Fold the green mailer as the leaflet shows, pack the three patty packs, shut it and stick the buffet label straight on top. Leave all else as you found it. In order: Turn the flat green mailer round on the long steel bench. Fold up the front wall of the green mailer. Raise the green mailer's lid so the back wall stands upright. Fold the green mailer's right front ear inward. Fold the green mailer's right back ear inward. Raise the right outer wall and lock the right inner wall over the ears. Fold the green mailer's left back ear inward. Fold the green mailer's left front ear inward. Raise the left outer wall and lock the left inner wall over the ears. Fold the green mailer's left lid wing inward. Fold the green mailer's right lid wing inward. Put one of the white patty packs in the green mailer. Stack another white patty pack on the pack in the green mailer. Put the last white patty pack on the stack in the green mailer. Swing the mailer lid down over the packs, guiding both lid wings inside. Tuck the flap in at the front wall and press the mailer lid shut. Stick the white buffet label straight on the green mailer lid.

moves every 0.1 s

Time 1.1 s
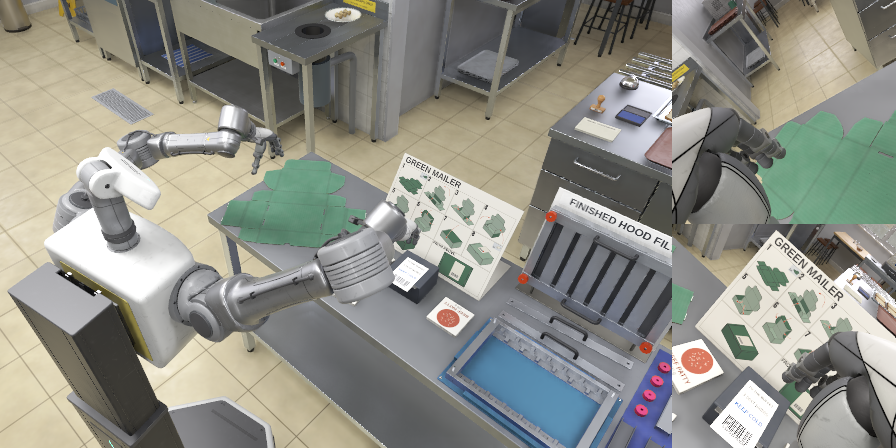C543 R541753491500600500552500585104t509490633i525612635m507613635r489613631e510660393 L446753591500600500448500415104t509510633i525388635m506387635r489387631e349735580

R498499499 L498499500
B500502499
B500507495
B499514489
L497499500 B499521484
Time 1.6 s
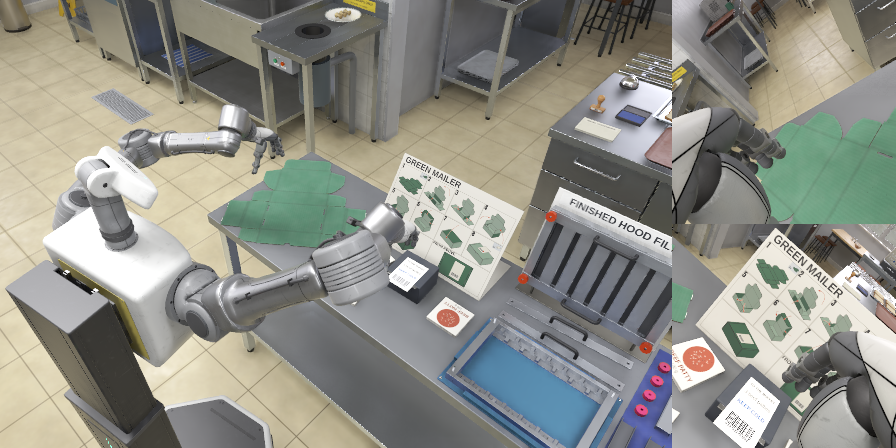C543 R539754490499600500554500584104t509490633i525612635m507613635r489613631e507660392 L446753592500600500446500416104t509510633i525388635m506387635r489387631e349735582

B499528479
B499535474
B498541468
B498547464
B498553460
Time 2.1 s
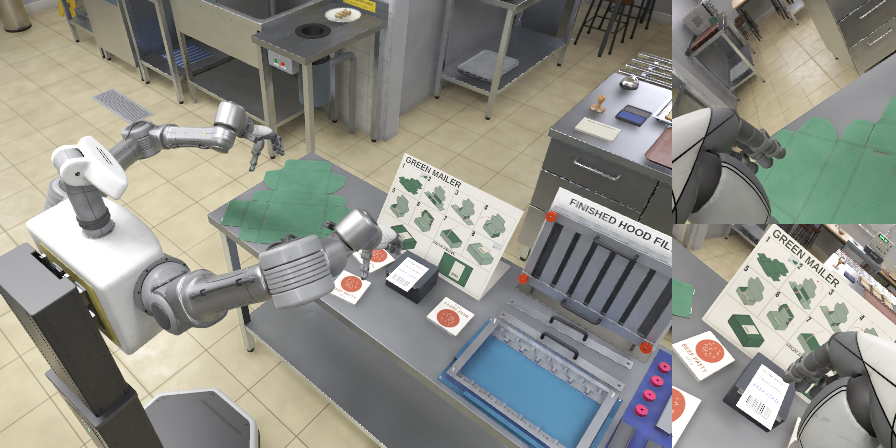C543 R528753484500600500562500579104t509490633i525612635m507613635r489613631e486660390 L445753594500600500438500421104t509510633i525388635m506387635r489387631e347735594

B499558456
B499562453
B499566450
R499499500 B498570447
B499573445
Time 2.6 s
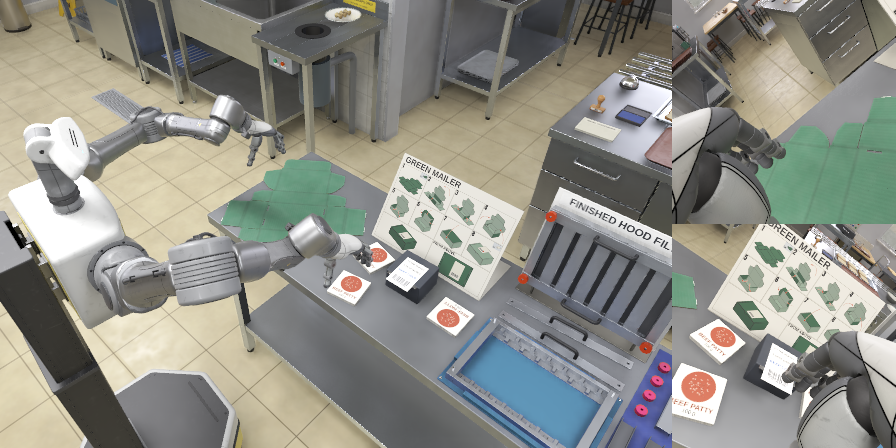C543 R504753475500600500576500565104t509490633i525612635m507613635r489613631e449660390 L444753599500600500424500435104t509510633i525388635m506387635r489387631e348735615

B499574444
B499575443
B499576442
B499576442
B499576442
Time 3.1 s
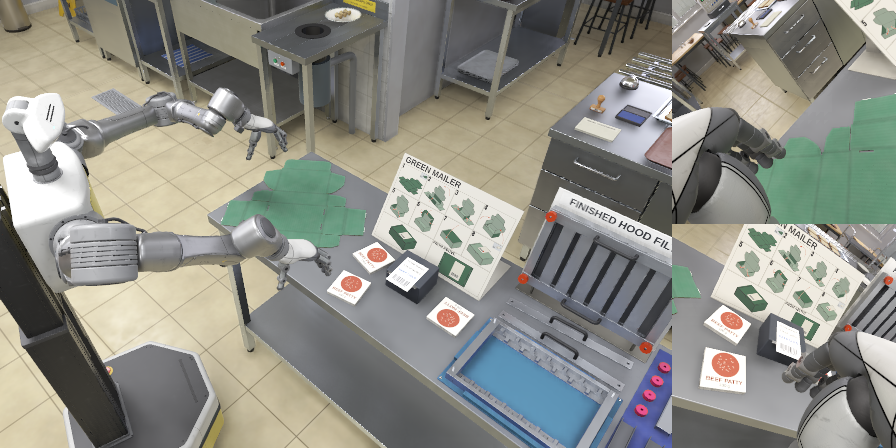C543 R477753471500600500588500548104t509490633i525612635m507613635r489613631e406660399 L444753605500600500412500452104t509510633i525388635m506387635r489387631e354734640

B499574443
B499572446
B499569448
B499566450
B499562453
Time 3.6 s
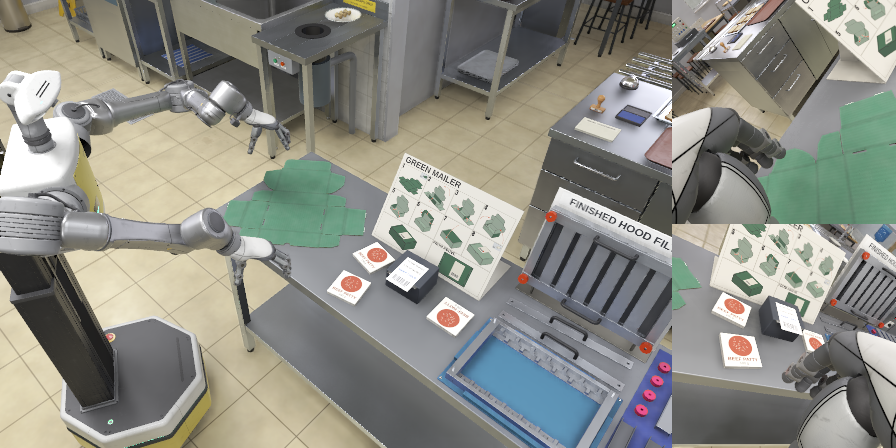C543 R454753472500600500595500532104t509490633i525612635m507613635r489613631e368660416 L445753609500600500405500468104t509510633i525388635m506387635r489387631e363734662

B498557457
B498551461
B498546465
B499540469
B499534474
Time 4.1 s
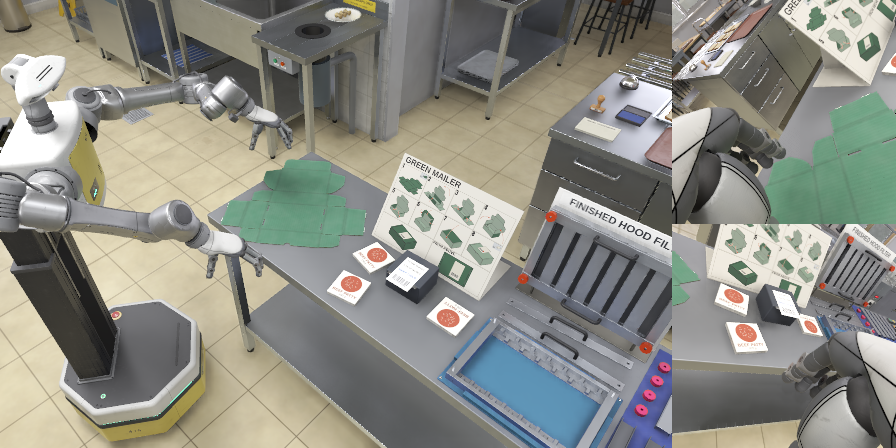C543 R436753476500600500598500519104t509490633i525612635m507613635r489613631e343660431 L446753613500600500402500481104t509510633i525388635m506387635r489387631e372734676

B499527479
B499520485
B499513490
hold
B500504497
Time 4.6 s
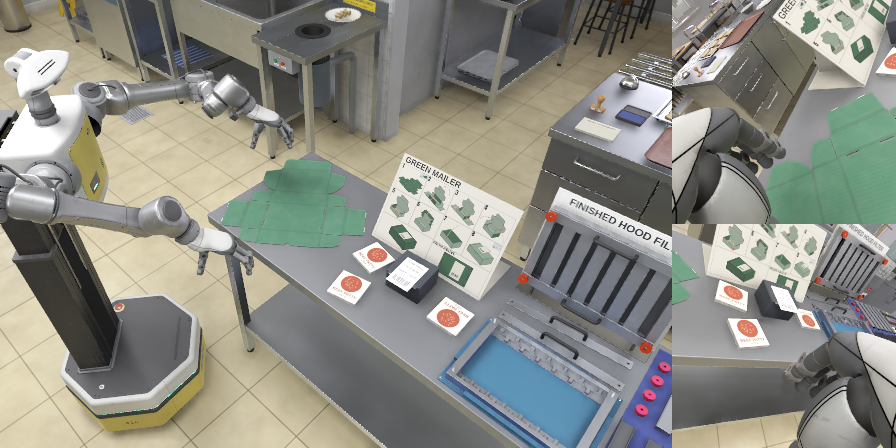C543 R430753478500600500599500514104t509490633i525612635m507613635r489613631e335660438 L447753614500600500401500486104t509510633i525388635m506387635r489387631e376734681

B501508494
B502516488
B502523483
B503530478
B503537473
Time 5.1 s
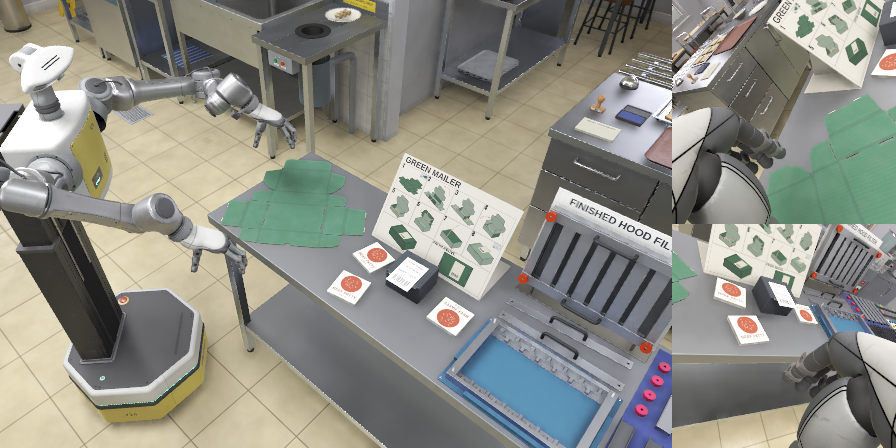C543 R425753480500600500600500508104t509490633i525612635m507613635r489613631e329660445 L449753616500600500400500492104t509510633i525388635m506387635r489387631e381735686

B504543468
B505548463
B506553460
B507558456
B508562453
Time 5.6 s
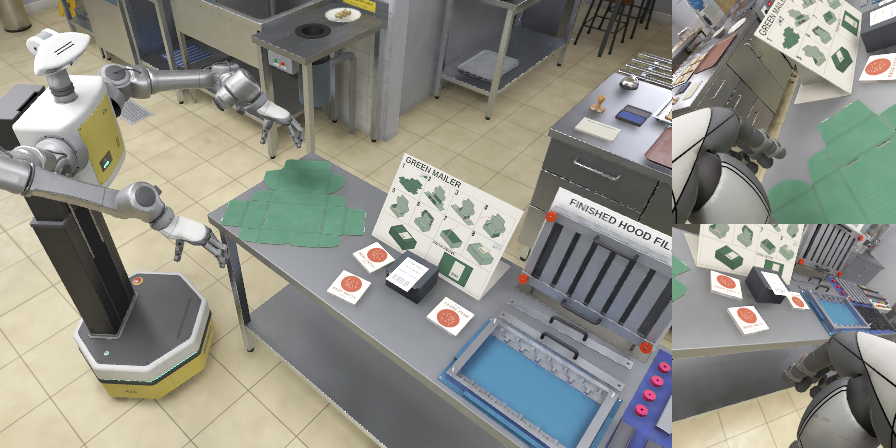C543 R411753488500600500600500494104t509490633i525612635m507613635r489613631e312660466 L455753619500600500400500506104t509510633i525388635m506387635r489387631e397735698

B508566450
B508570448
B509572446
B509574444
B509575443
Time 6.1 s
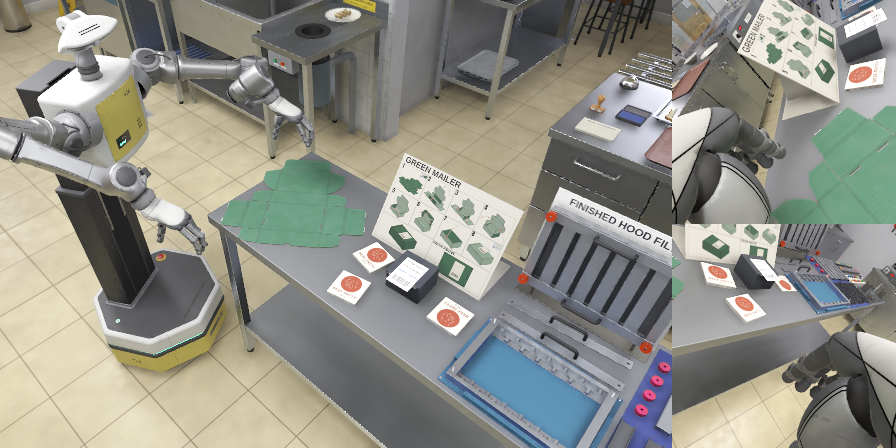C543 R396753503500600500597500475104t509490633i525612635m507613635r489613631e294660499 L463753623500600500403500525104t509510633i525388635m506387635r489387631e421734711

B510576443
B510575443
B509574444
B509573445
B509572446
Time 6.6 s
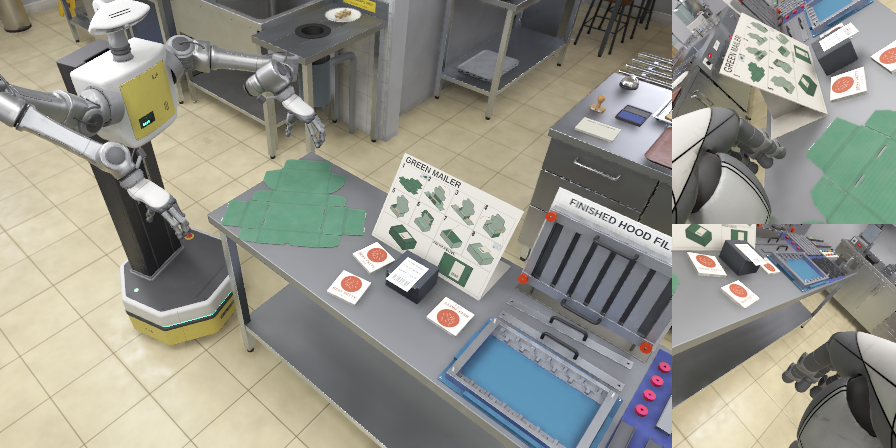C543 R383753521500600500590500456104t509490633i525612635m507613635r489613631e283660538 L473753624500600500410500544104t509510633i525388635m506387635r489387631e450734719

B509568448
B508565451
B507561454
B506557457
B506552461
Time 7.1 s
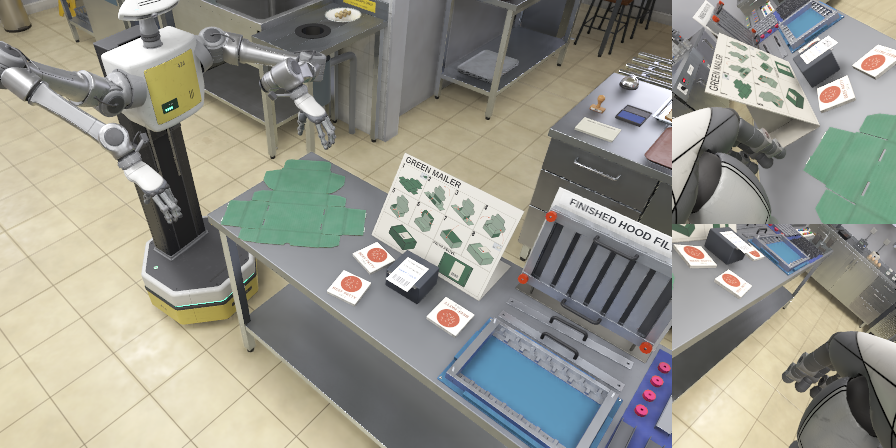C543 R375753536500600500582500442104t509490633i525612635m507613635r489613631e279660572 L481753624500600500418500558104t509510633i525388635m506387635r489387631e475734721

B505546466
B504540470
B503533475
L498499500 B502527479
B502521484
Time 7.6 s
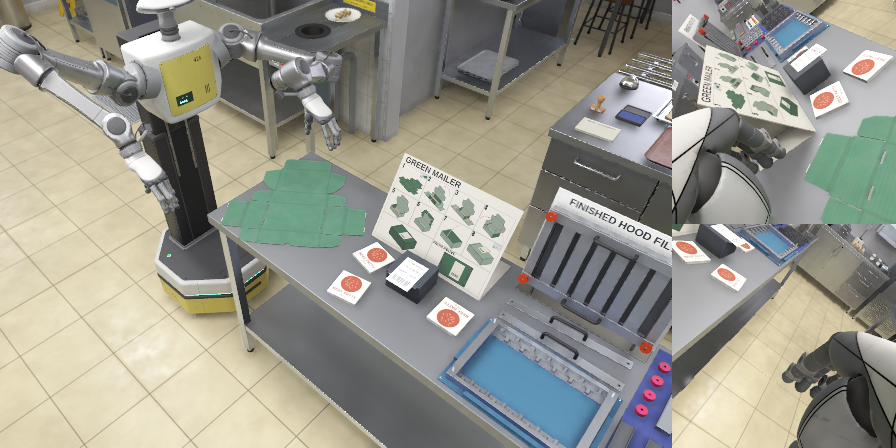C543 R372753547500600500575500434104t509490633i525612635m507613635r489613631e279660593 L486753624500600500425500566104t509510633i525388635m506387635r489387631e490734721

B501514490
B501506496
hold
hold
hold
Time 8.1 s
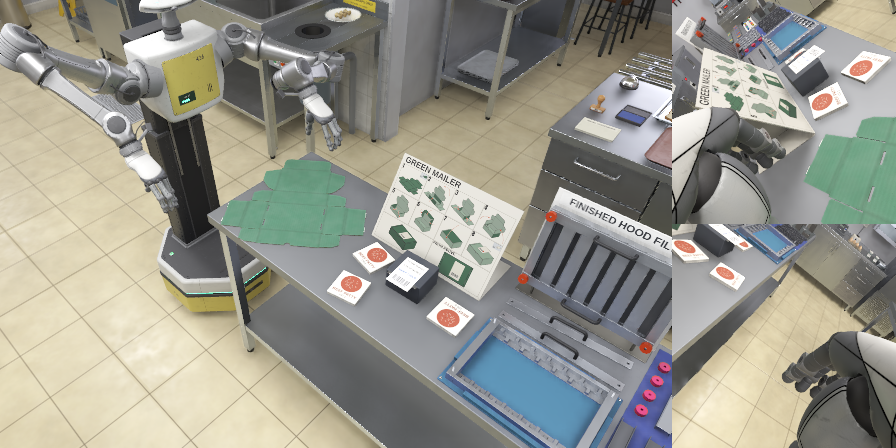C543 R371753548500600500574500433104t509490633i525612635m507613635r489613631e280660596 L486753623500600500426500567104t509510633i525388635m506387635r489387631e493735721

hold
hold
hold
hold
hold
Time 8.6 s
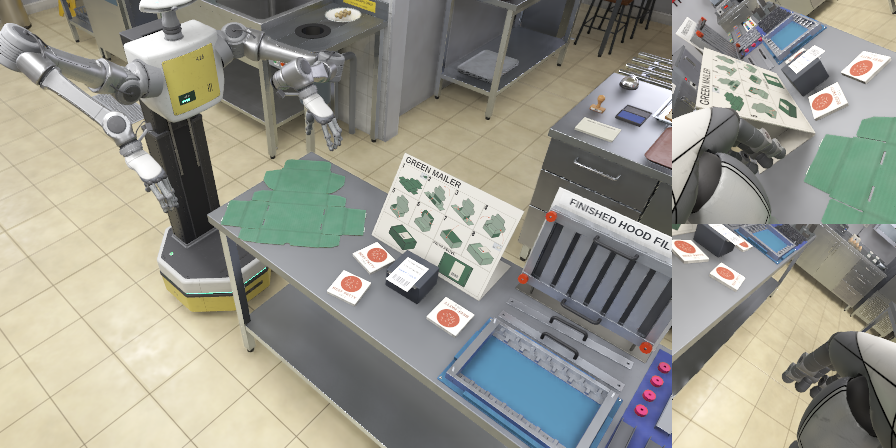C543 R371753548500600500574500433104t509490633i525612635m507613635r489613631e280660596 L487753623500600500426500567104t509510633i525388635m506387635r489387631e493735721

hold
Li499500500m500504500
Li497500500m499525496r499517501
Li494500500m499554477r499546491
Li493500500m500556458r500566460
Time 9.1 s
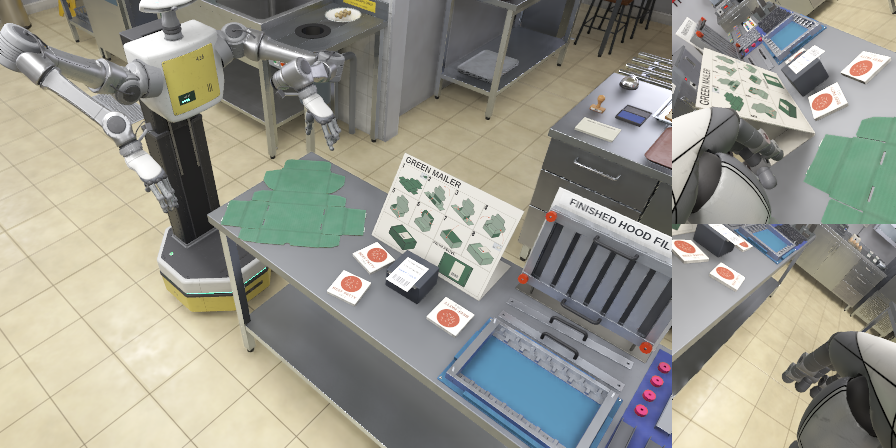C543 R371753548500600500574500433104t509490633i525612635m507613635r489613631e280660596 L487753623500600500426500567085t509510633i520388635m506430622r488422628e493734721

Lm501534454r501549443
Lm501513472r502520453
Lr501502478
Lm500502494
Lr500500498
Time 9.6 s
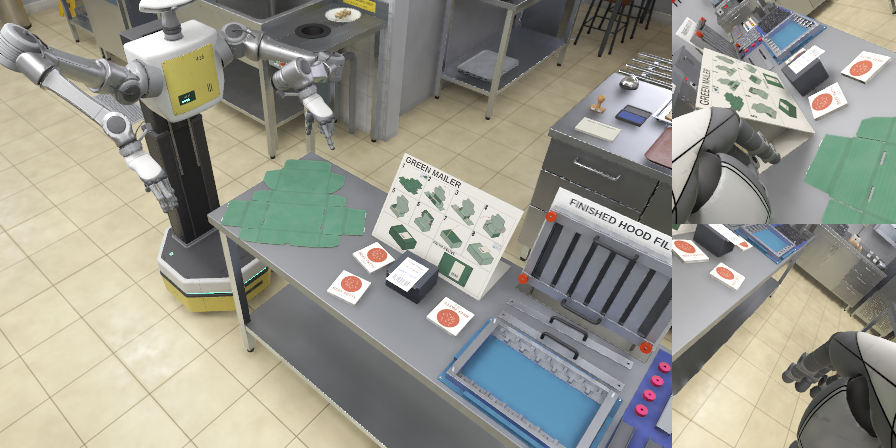C543 R371753548500600500574500433104t509490633i525612635m507613635r489613631e280660596 L487753623500600500426500567073t509510633i517389635m506453582r489457572e493734721

Ri499500500m500496500
Ri497500500m499475496r499483501
Ri494500500m499446477r499454491
Ri493500499m500444458r500434460
Rm501466454r501451443
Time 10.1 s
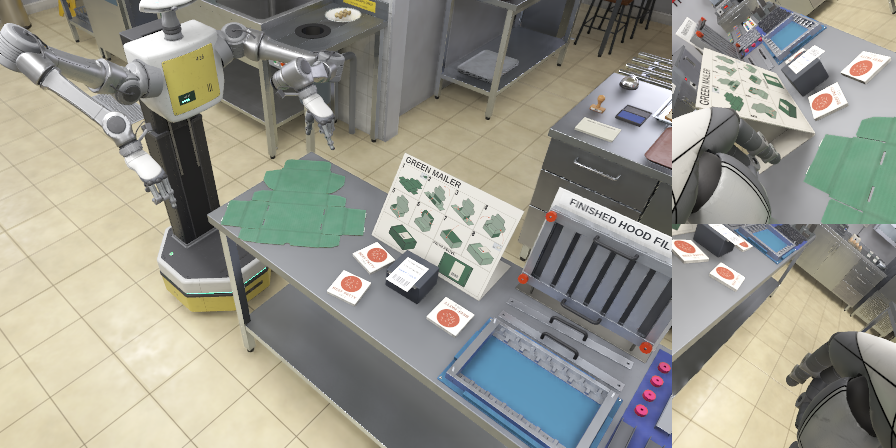C543 R371753548500600500574500433076t509490633i518612634m505553603r488551607e280660596 L487753623500600500426500567073t509510633i517389635m506453580r489456571e493734721

Rm501487473r502479453
Rr501498478
Rm500498494r500501493
hold
Rr500500499
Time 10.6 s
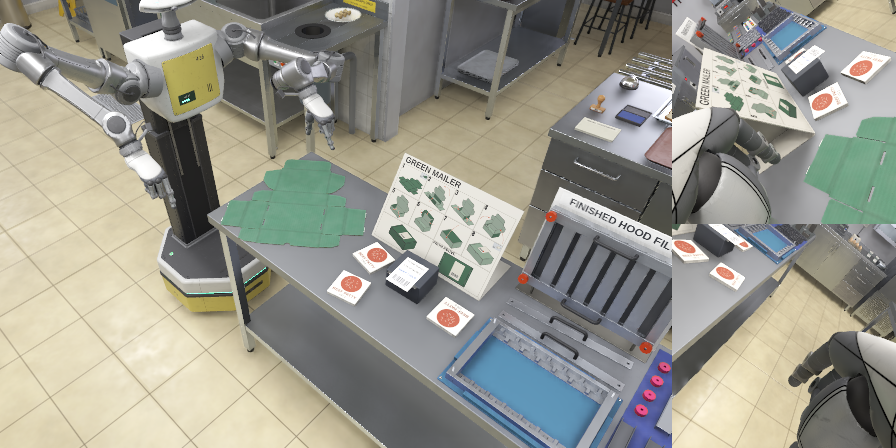C543 R371753548500600500574500433074t509490633i517612634m506547581r489544571e280660596 L487753623500600500426500567073t509510633i517389635m506453580r489456571e493734721

R500500504500499500500 L498501502
R505507517501494501500 L488508501501503502500
R510514532502489502500 L476516499501507503500
R512518539503486503500 L470520498502509504500
R513519540503486503500 L469521498502509504500
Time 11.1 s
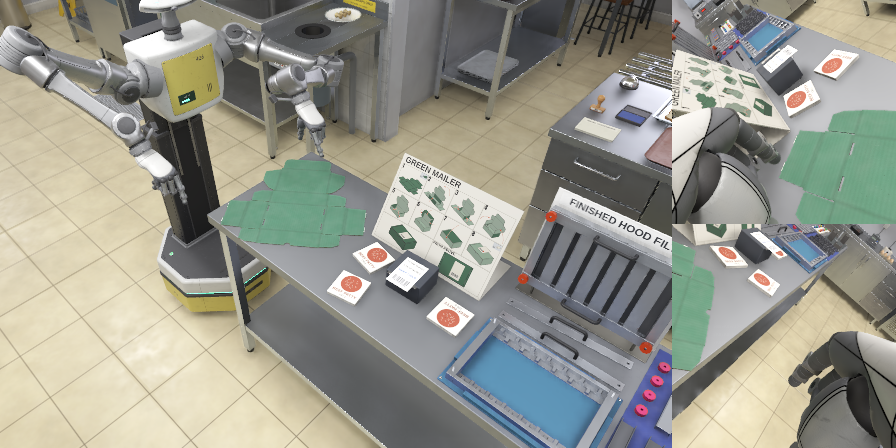C543 R375759560496600503584505445074t509490633i517612634m506547581r489543571e282661594 L477760622496600503433495574073t509510633i517389635m506453580r489456571e492738719

R514519540503486503500 L470521498502509505500
R514519539503485503500 L470522498502509505500
R515519539504485502500 L470522498502508505500
R515519539504486502500 L470521498501508504500
R515519539504486502500 L470521498501509504500
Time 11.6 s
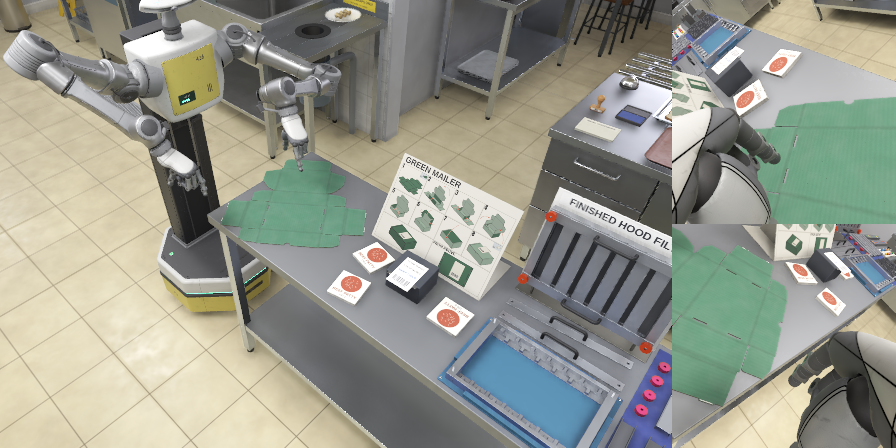C543 R382769578490599506593511466074t509490633i517612634m506547581r489543571e292662589 L462770621490599507444489582073t509510633i517389635m506453580r489456571e489746716

R515519539503485503500 L470522498502509504500
R517520539503485503500 L471521497502509505500
R517520539504486502500 L471521497502508505500
R517520538504486502500 L471522497502508505500
R517520538504486502500e539513489 L470522497502509504500
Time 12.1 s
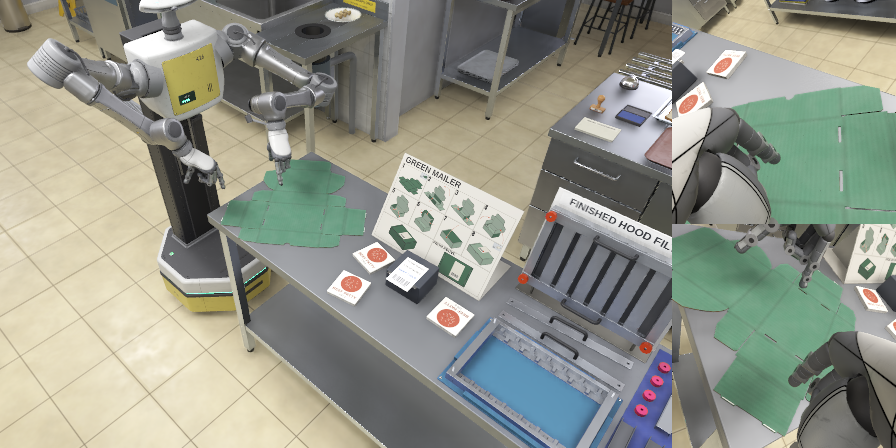C543 R390781600482598508598518495074t509490633i517612634m506547581r489543571e310665583 L445783618483598513460481590073t509510633i517389635m506453580r489456571e485754711

R518520538504485502500e533525484 L472523497501508504500
R518519537503486502500e522539478 L475526497501507504500
R512513526502490501500e511535481 L483533498501505503500
Re504519491 L490537499
R501500503 L496525501
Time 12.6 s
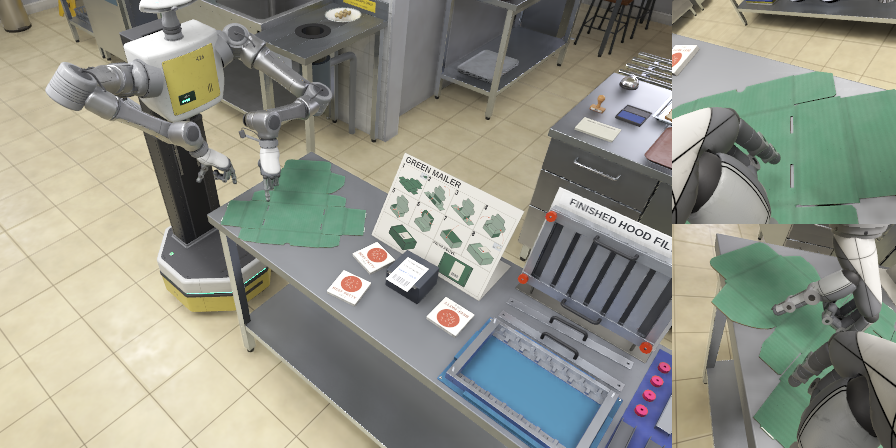C543 R396787612478597508597521512074t509490633i517612634m506547581r489543571e320678576 L436800617480596517469477592073t509510633i517389635m506453580r489456571e479763709

L498509502499501500500
hold
hold
hold
hold
R499499502 L500499502
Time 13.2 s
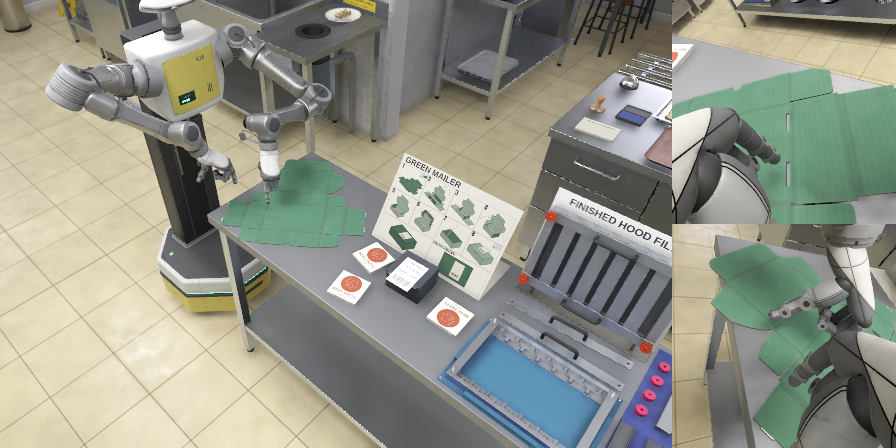C543 R396787612478597508597521512074t509490633i517612634m506547581r489543571e319678576 L436800617480597517470478593073t509510633i517389635m506453580r489456571e479764710

L500498503
hold
R500499502
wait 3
R499498499
R497496494499502500500
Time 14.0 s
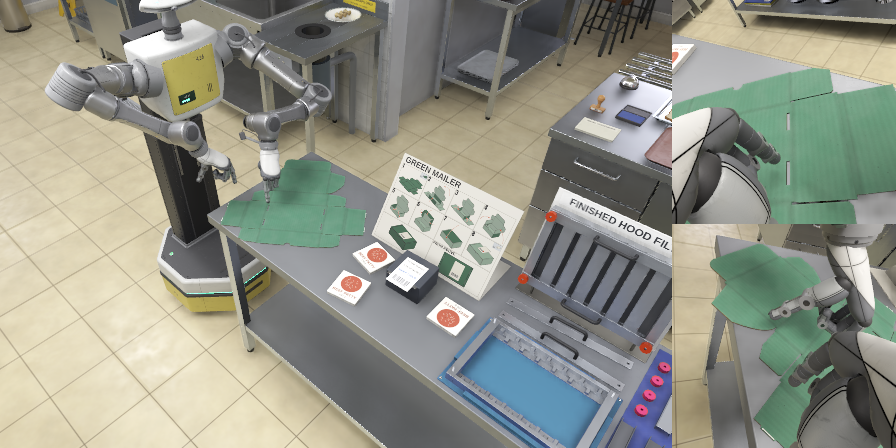C543 R396787612478597508597520512074t509490633i517612634m506547581r489543571e319678576 L436800617480597517470478593073t509510633i517389635m506453580r489456571e479764710

R494494488498504500500
R491492481497505500500
R488490474496507500500
R485487469495509499500e476489507
R482485466495510498500e471488509
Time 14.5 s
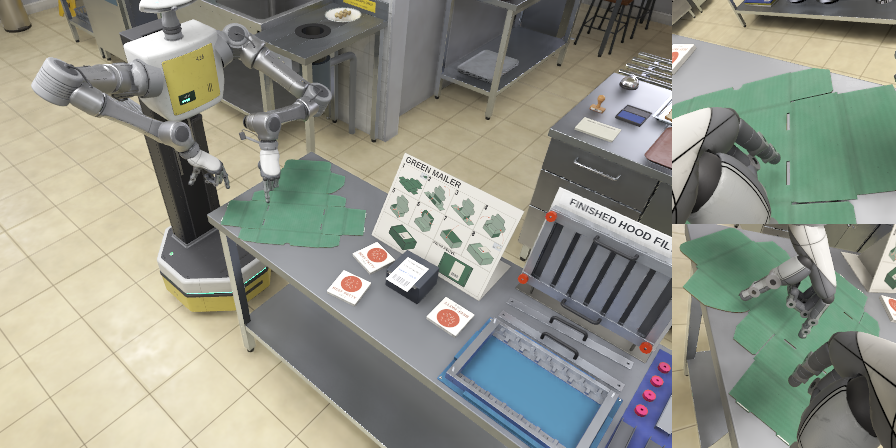C543 R392784602479598506598520502074t509490633i517612634m506547581r489543571e309675578 L436800617480597517470478593073t509510633i517389635m506453580r489456571e479764710

R479482464495511498500e466490510
R475482463496513498500e461494510
R472482464497514497500e457499511
R471484467499514496500e455505511
R471488471501514495500e455511511
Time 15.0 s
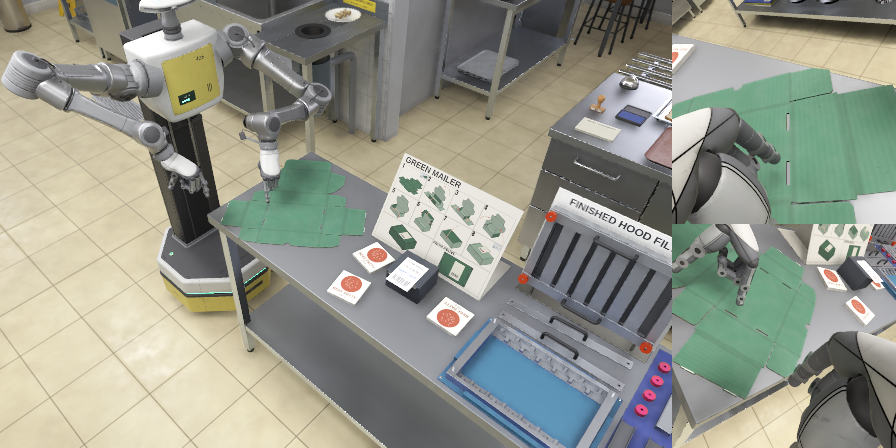C543 R379775581487599505596513477074t509490633i517612634m506547581r489543571e286674583 L436800617480597517470478593073t509510633i517389635m506453580r489456571e479764710

R472492476502514494500e455518510 L500499501
R476497483504513493500e457527508
R481502491507511493500e460533506
R487507497508509493500e467541503
R493511502507506494500e475546499
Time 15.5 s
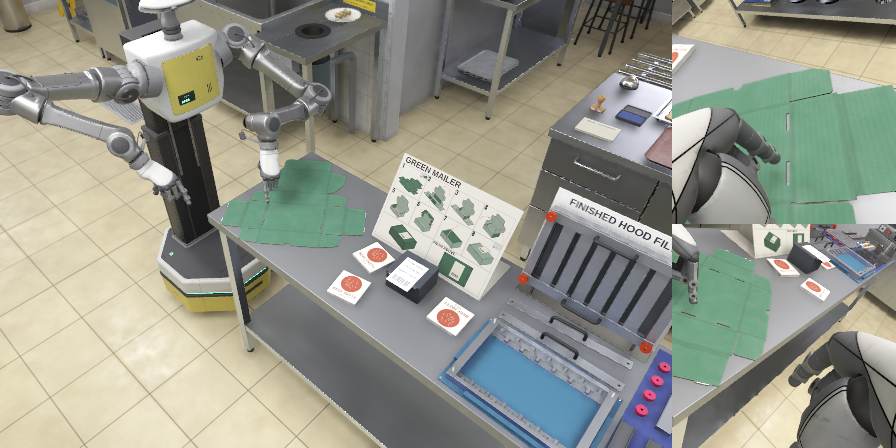C543 R369774573501599515591505459074t509490633i517612634m506547581r489543571e263691587 L436800617480597517470478593073t509510633i517389635m506453580r489456571e479765710

R498516505505502497500e484550495
R505518510504497499500e495553490
R511520515503493501500e502560487
R518519520503490502500
R525518526503488502500
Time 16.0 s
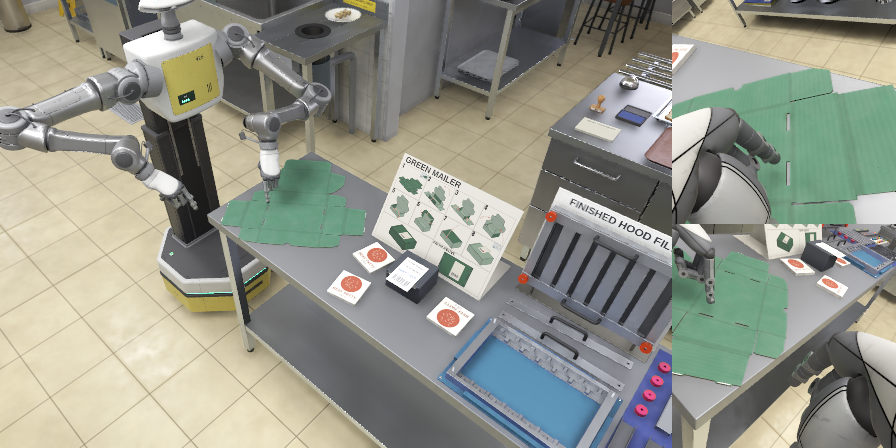C543 R372783577504597524592506462074t509490633i517612634m506547581r489543571e260719582 L436800617480597517470478593073t509510633i517389635m506453580r489456571e479765710

R530515531502485502500
R532513535501482503500
R532510537500481503500e546537479
R531506538499480503500
R528503538498480503500
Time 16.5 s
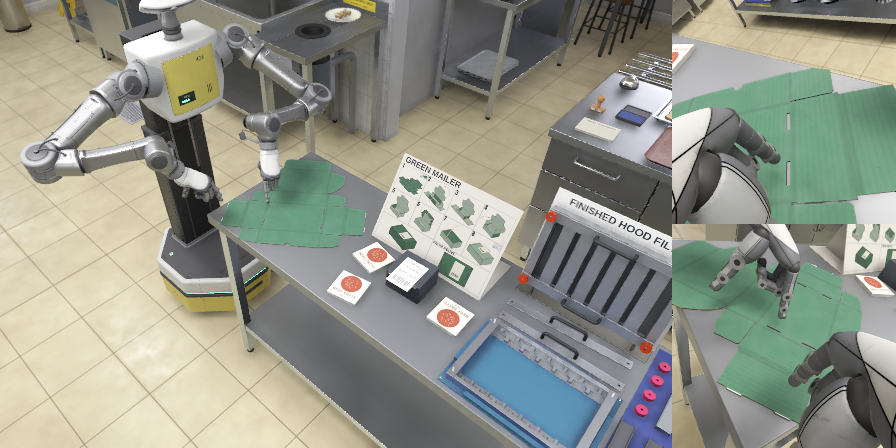C543 R388791596489596525599512495074t509490633i517612634m506547581r489543571e280741572 L436800617480597517470478593073t509510633i517389635m506453580r489456571e479765710

R525501536497480503500e550520486
R522500533496481503500e549514488
R518499530496482503500e545508490
R515499527496484502500e540505492
R512498522496487502500
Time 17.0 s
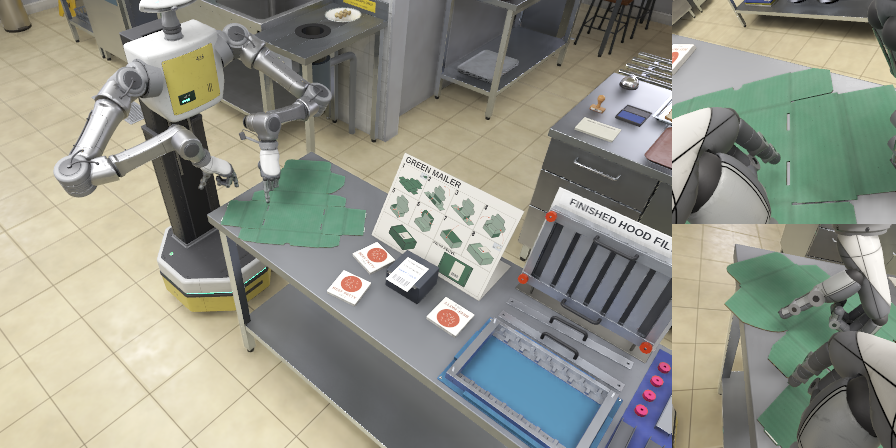C543 R398792611477597512595519526074t509490633i517612634m506547581r489543571e304748566 L436800617480597517470478593073t509510633i517389635m506453580r489456571e479764710

R509498518496489502500
R506497513497492501500
R503498509498494501500
R502498505
hold
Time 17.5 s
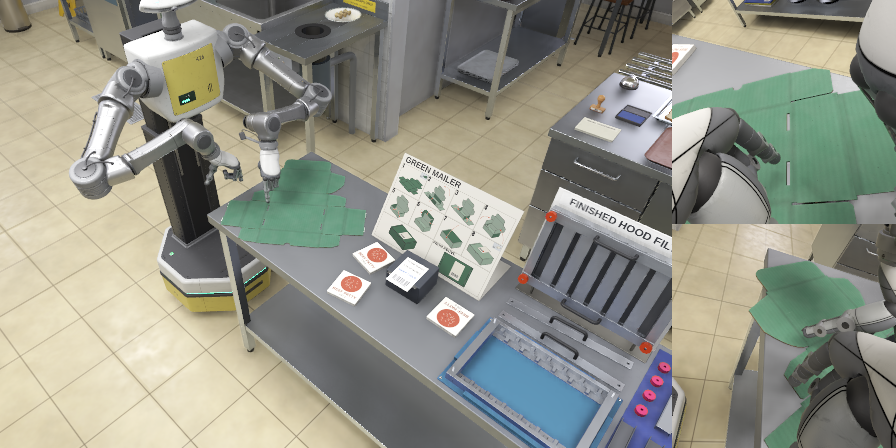C543 R401791617474596504590523538074t509490633i517612634m506547581r489543571e314749565 L436800617480597517470478593073t509510633i517389635m506453580r489456571e479764710

hold
R499502501 L500487501
R499507500 L499478500500499500500
R499518499 L499493500
R499526498 L500515501501500500500e498504501
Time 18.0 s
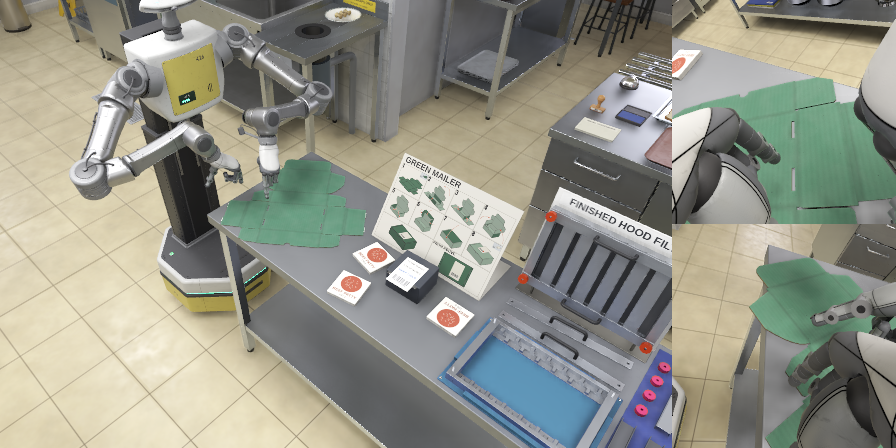C543 R401795616474596504590523538074t509490633i517612634m506547581r489543571e313751566 L436796617480597516469478593073t509510633i517389635m506453580r489456571e480762709

R499520499 L500518502
R500508500
R500500501
hold
L500500501
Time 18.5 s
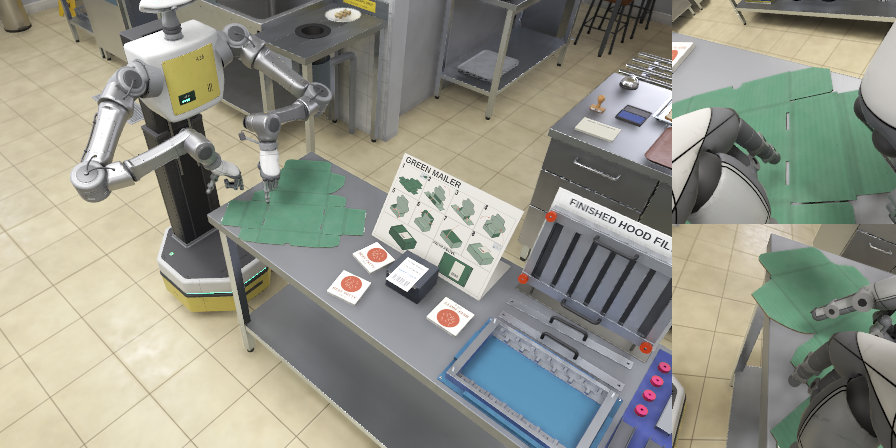C543 R401800615474596504590523538074t509490633i517612634m506547581r489543571e312754567 L436800617480596517470477593073t509510633i517389635m506453580r489456571e479764710

hold
hold
R500503501 L500508501
R500506500 L499517501499500500500
R500508499 L499520501
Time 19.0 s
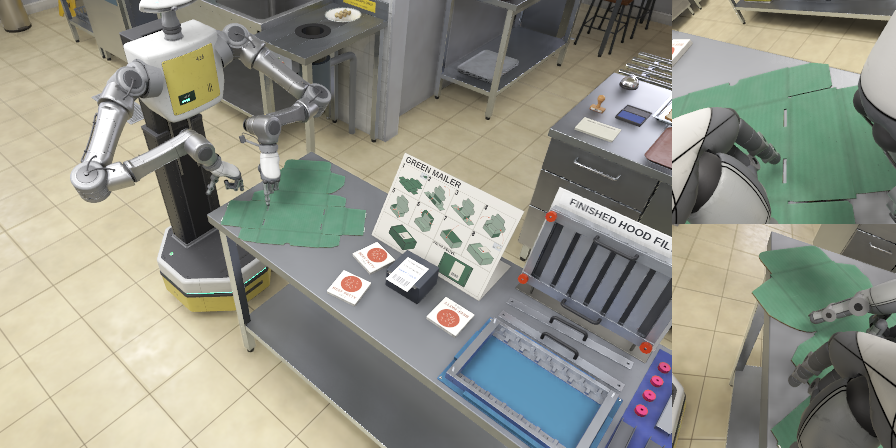C543 R401801615474596504590523538074t509490633i517612634m506547581r489543571e312755567 L436803617480596517470477593073t509510633i517389635m506453580r489456571e478766710

R500507499500500499500 L500515501
R499508500 L500512502
R499507500 L500510502
R500505500499500500500
Li500497499
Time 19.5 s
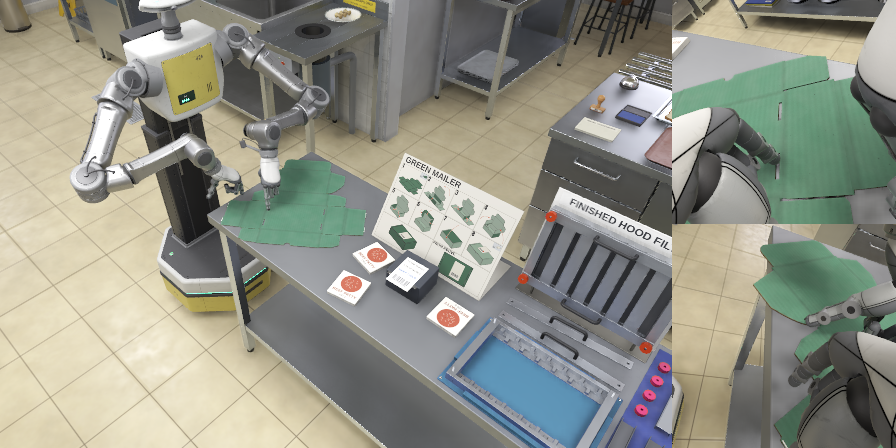C543 R401805615475597504590522538074t509490633i517612634m506547581r489543571e311757568 L436809617481597514470480593073t509510633i516389635m506453580r489456571e477769712

L501507501
hold
Li500496499
L500507502i500495498
R500499500
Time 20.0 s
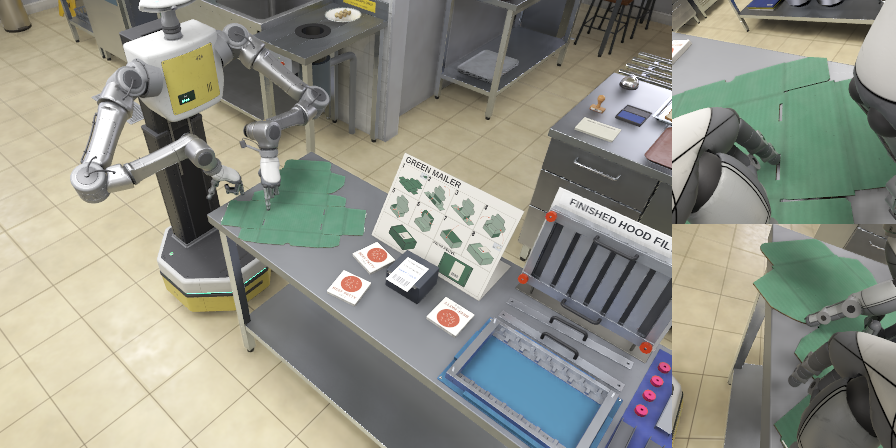C543 R401806615475597504590522538074t509490633i517612634m506547581r489543571e311757568 L436809617481597513470481593073t509510633i516389635m506453580r489456571e477769713

Li500495498
hold
Li500495499
hold
hold
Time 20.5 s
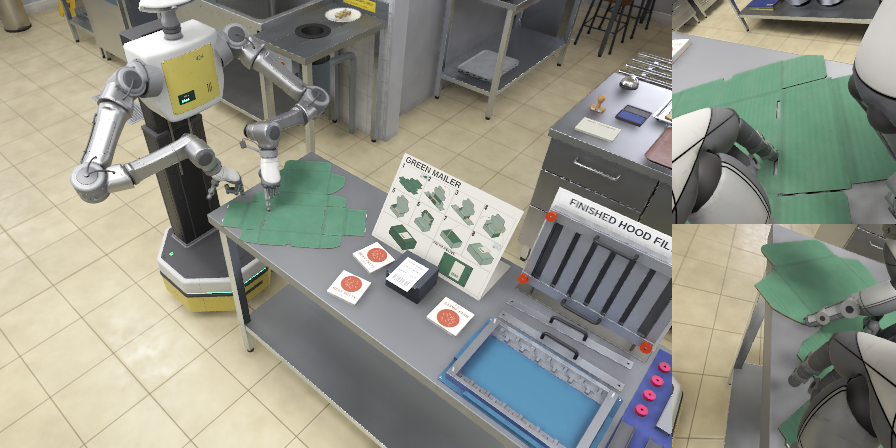C543 R401806614475597504590522538074t509490633i517612634m506547581r489543571e311757568 L436809617481597513470481593075t509510633i516385633m506453580r489456571e477770713

R500503499 L500505502
R500506498 L500504502i500499500
R500508497501500501500 L500503502i500501500
R499507496 L500502502
R497504489
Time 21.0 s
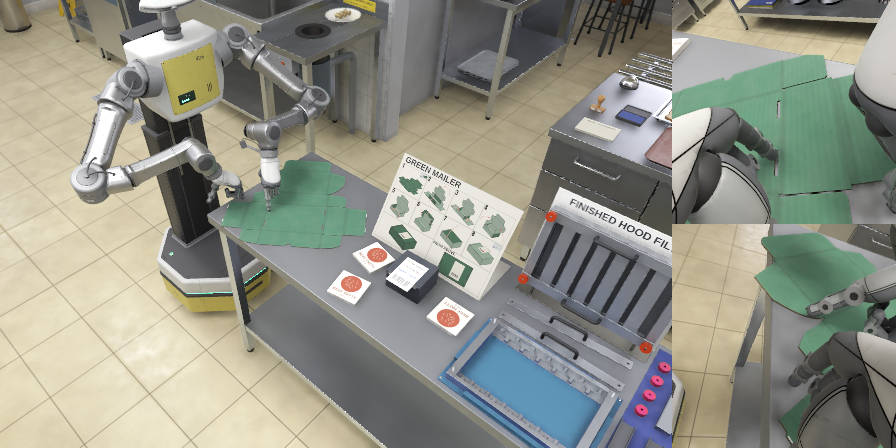C543 R401809612474596505590522538074t509490633i517613634m506547581r489543571e310757568 L436809617481597514470480593075t509510633i517384633m506453580r489456571e477769712

R494501481 Li500503501
R492500473 Li500504501
R491500469i499498501
R494500466 Li500506502
R498500465i498497501 Li500508503
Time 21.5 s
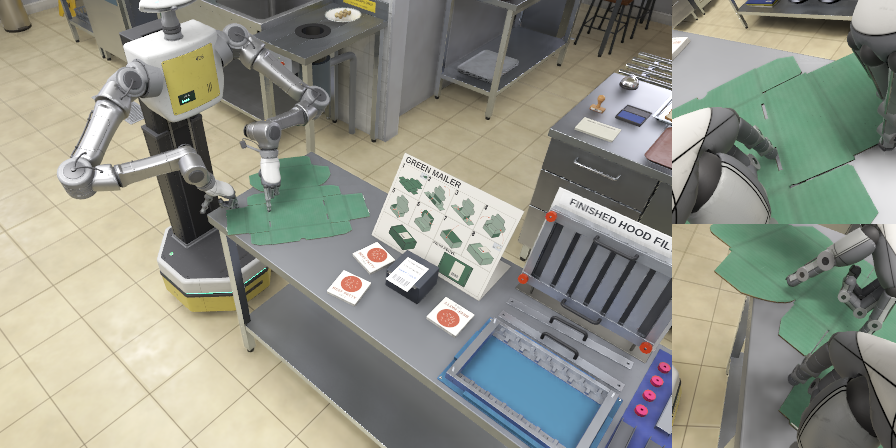C543 R397809597474596505590522539074t509490633i518613634m506547581r489543571e303751567 L436809617481597515470480593076t509510633i516383632m506453580r489456571e477769712

R503500466 Li500511503
R506500467i497497500 Li500513504
R508500470i497498500 Li501513504
R509498475 Li501513504
R504488488i497499500 Li501512503
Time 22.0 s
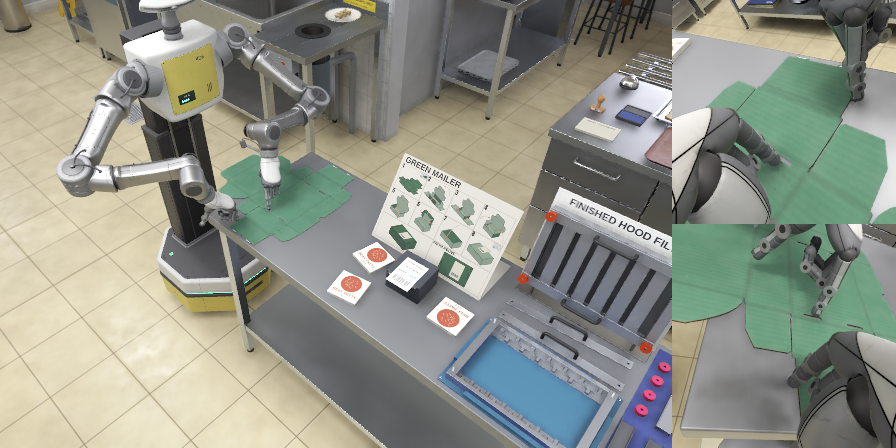C543 R400809583474596505590522539073t509490633i517611634m506547581r489543571e305748566 L436808616481597514469480593072t509510633i516391635m506453580r489456571e477769712

R498476499 Li501511502
R494469506i499501500
R494471507i501502500 Li502509502
R496481505i502501500
hold
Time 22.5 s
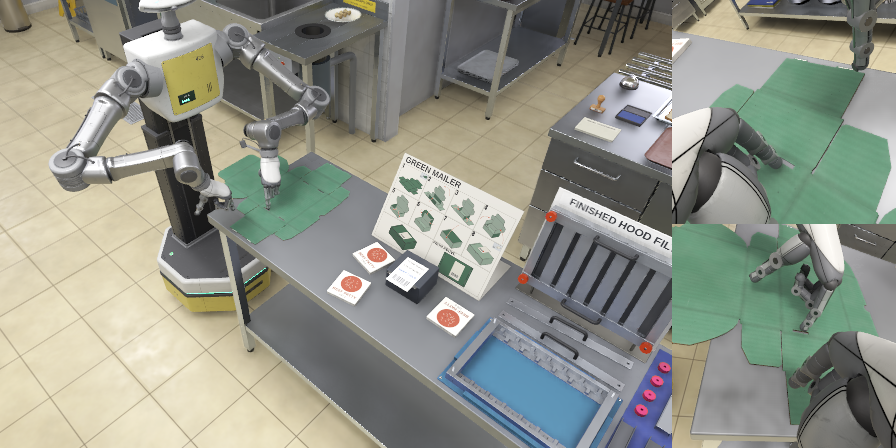C543 R398796583474596504590522538073t509490633i516611635m506547581r489543571e302741564 L436808616481597514469480593070t509510633i516395636m506453580r489456571e477769712

Ri501501500
hold
Li501506501
hold
R500499502
R501499503
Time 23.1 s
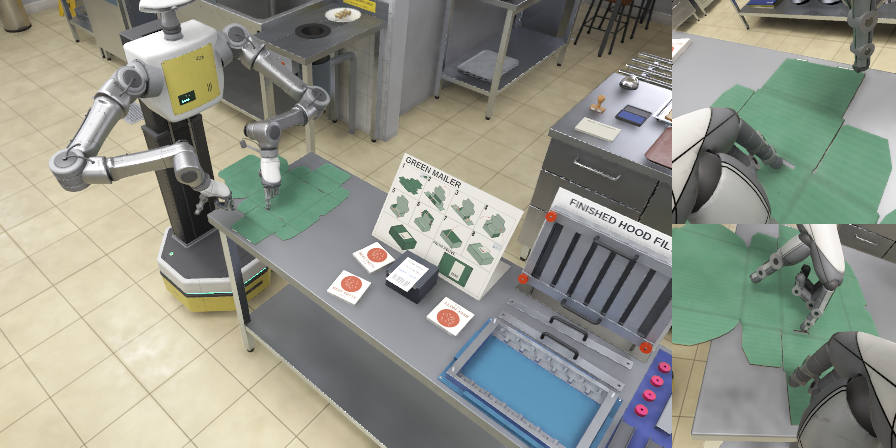C543 R398797584474596505590523538073t509490633i517612634m506547581r489543571e302741564 L436808616481597514469480593070t509510633i517395636m506453580r489456571e477769712

Li501506501
hold
hold
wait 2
R520501504499506499500t501505501i500497501 L503492507502504501500
R541503508498513499500t502509501i500493501 L509480511501507501500t500496501i500507502
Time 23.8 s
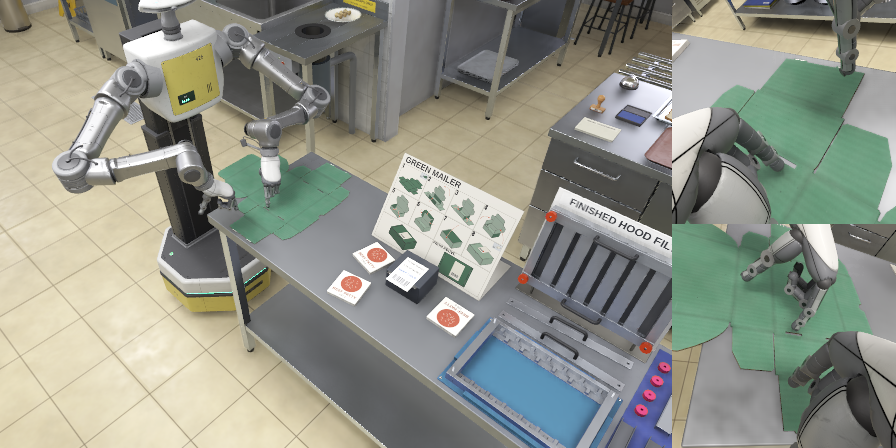C543 R403797585475597506592522533070t509493634i517610635m506547581r489543571e305742564 L437806618481597515473480594067t509510633i517400637m506453580r489456571e478768713

R553504511498515499500t502511501i500490501 L518478515499512500500t501493501i499502500
R554503511498515498500t502510500i500490500 L524486520497515499500t502490500i499502498
R553503510498516497500t502510499i500491500 L527492523496517498500t502490500i500503498
R552503511498516497500t502509496i500490497 L527494524496519498500t502490500i500504498
R553503511498515498500t502510492i499490493 L527494523496519498500t501495500i500501500
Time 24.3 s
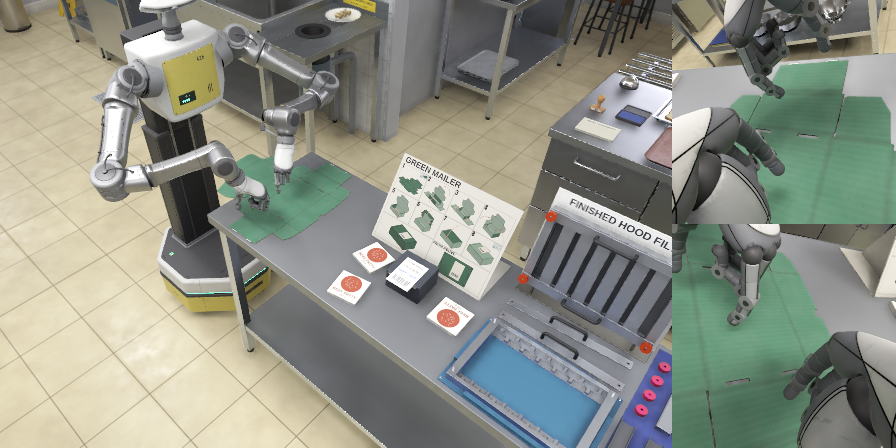C543 R428799589478597510597521509046t512509633i517595635m506547581r489543571e328752566 L448801627488598514497485599051t511497634i517405635m506453580r489456571e486760727

R554504510497515498500t503509490i500490490 L528495522496518498500t501496500i500501499
R554504510497516498500t501504495i500495494 L528496521495518498500t500498500i500504499
R554504511498516497500t501503496i500496495 L528496521495519499500t500491500i500511499m500500497r500500498
R553503510498516497500t501502498i500497497 L528495521496519499500t500498500i499500500m500499500r500501500
R553504510497516497500 L528494520496519498500t500500499m500500501r500500501
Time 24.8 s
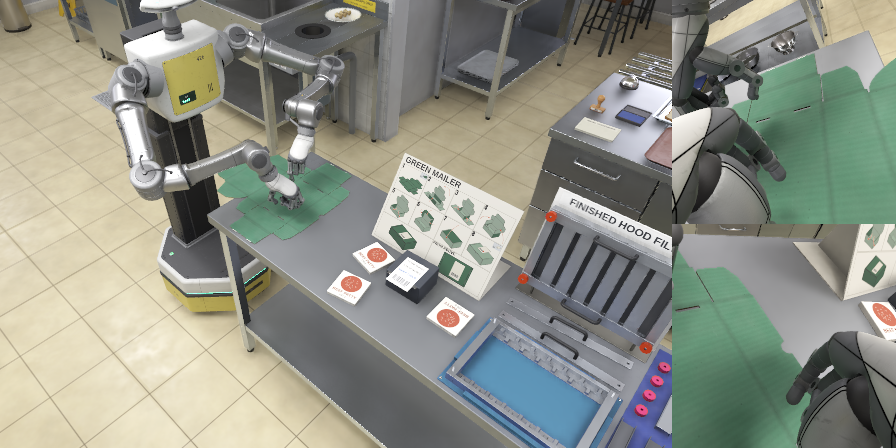C543 R459802595484598513596518479030t514518623i516583624m506547581r489543571e353758574 L465798638496600508533494594041t512489634i516410635m506453579r489457571e492751743

R554504510497515497500t499500503i500498500e551502525 L527495519495518498500i500494500r500500501
R554504510498515498500t500506502i501492499m500500497r500500498 L526496518495518498500t500502499
R554503509498516498500t500501499i500501500m500501500r500500501 L521498512496518498500
R551503509497515497500i500502500r500500501 L513503502497518498500
R532502506497510497500m500500501r500500501 L500511486499516499500
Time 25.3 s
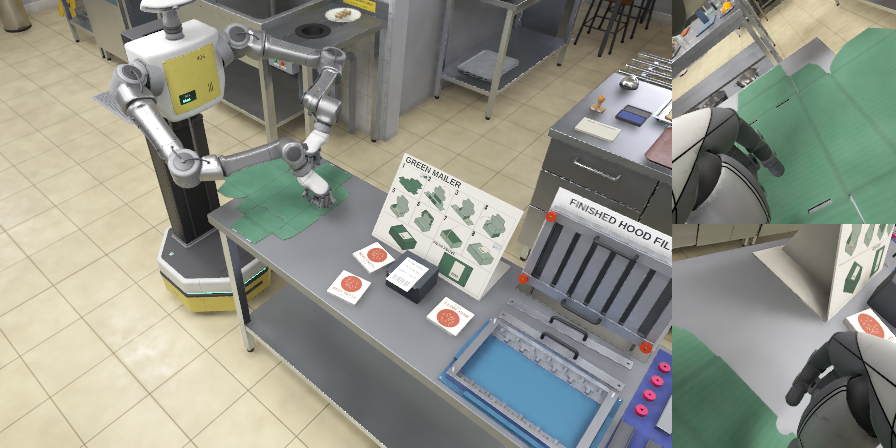C543 R484804600489598513588516456028t515520623i517581623m506547580r489543571e379758589 L476798644500600501559499581046t512492633i516407635m506453580r489457571e493745749

R511500502 L489516474500514499500
L487511478500509499500
R498499498500500499500
R499498501
L500499502
